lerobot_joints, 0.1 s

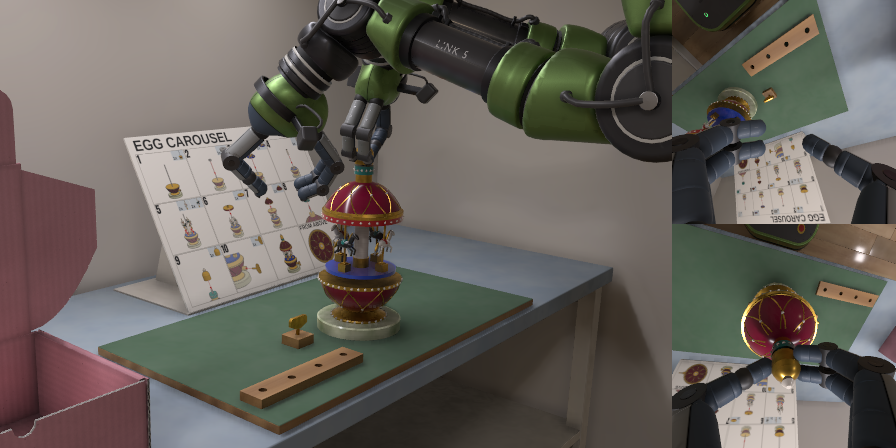R joints -37 18 91 -38 -109 -80, 518 30 257, 11 12 -99, -30 95 8, 19, tips 0 -18 129, 12 17 131, -12 18 131. L joints 0 -11 119 -24 -70 -117, 487 232 241, 28 -20 -94, 58 82 0, 35, tips 0 27 129, 12 -26 131, -12 -25 130. Torso joints 818. Base. Camera -168 923 422, 62 -75 -22, -77 -64 3
{"right_j1.pos": -36.7, "right_j2.pos": 17.5, "right_j3.pos": 90.6, "right_j4.pos": -38.2, "right_j5.pos": -109.4, "right_j6.pos": -80.4, "right_grip.pos": 15, "right_thumb_x.pos": 0.0, "right_thumb_y.pos": -18.5, "right_thumb_z.pos": 129.1, "right_index_x.pos": 11.5, "right_index_y.pos": 17.5, "right_index_z.pos": 130.5, "right_middle_x.pos": -11.5, "right_middle_y.pos": 18.0, "right_middle_z.pos": 130.6, "left_j1.pos": -0.5, "left_j2.pos": -11.3, "left_j3.pos": 118.8, "left_j4.pos": -23.6, "left_j5.pos": -70.1, "left_j6.pos": -116.8, "left_grip.pos": 28, "left_thumb_x.pos": 0.0, "left_thumb_y.pos": 26.6, "left_thumb_z.pos": 129.2, "left_index_x.pos": 11.5, "left_index_y.pos": -25.5, "left_index_z.pos": 130.9, "left_middle_x.pos": -11.5, "left_middle_y.pos": -25.1, "left_middle_z.pos": 130.5, "t1.pos": 817.9, "forward.pos": 0.0, "left.pos": 0.0, "turn_left.pos": 0.0}

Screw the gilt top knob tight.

{"right_j1.pos": -36.8, "right_j2.pos": 18.0, "right_j3.pos": 89.9, "right_j4.pos": -38.5, "right_j5.pos": -110.0, "right_j6.pos": -80.2, "right_grip.pos": 3, "right_thumb_x.pos": 0.0, "right_thumb_y.pos": -12.5, "right_thumb_z.pos": 126.2, "right_index_x.pos": 11.5, "right_index_y.pos": 12.6, "right_index_z.pos": 128.4, "right_middle_x.pos": -11.5, "right_middle_y.pos": 13.1, "right_middle_z.pos": 128.6, "left_j1.pos": -0.5, "left_j2.pos": -11.3, "left_j3.pos": 118.8, "left_j4.pos": -23.6, "left_j5.pos": -70.1, "left_j6.pos": -116.8, "left_grip.pos": 28, "left_thumb_x.pos": 0.0, "left_thumb_y.pos": 26.7, "left_thumb_z.pos": 129.2, "left_index_x.pos": 11.5, "left_index_y.pos": -25.3, "left_index_z.pos": 130.9, "left_middle_x.pos": -11.5, "left_middle_y.pos": -24.8, "left_middle_z.pos": 130.5, "t1.pos": 818.0, "forward.pos": -0.1, "left.pos": 0.0, "turn_left.pos": 0.0}
